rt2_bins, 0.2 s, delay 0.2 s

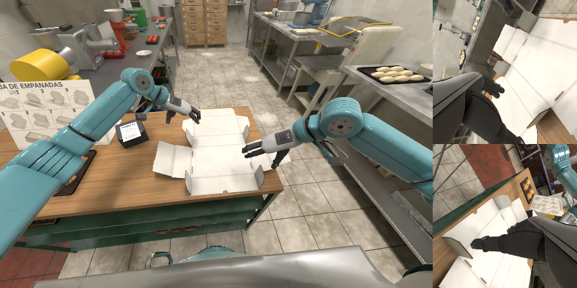R 400 -203 168, 38 -9 -92, 3 100 -8, 69, tips 65 35 118, 22 115 120, 4 122 122. L 585 89 172, 34 8 -94, -3 100 8, 96, tips 16 12 123, 21 -106 124, 4 -107 125. Base. Camera 120 -7 559, 65 -6 -76, -9 -100 0

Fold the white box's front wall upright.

0 128 128 128 128 128 128 0 126 128 128 128 127 128 128 127 128 128 128 128 128 128 128 0 128 125 129 128 131 129 128 128 128 128 128 128
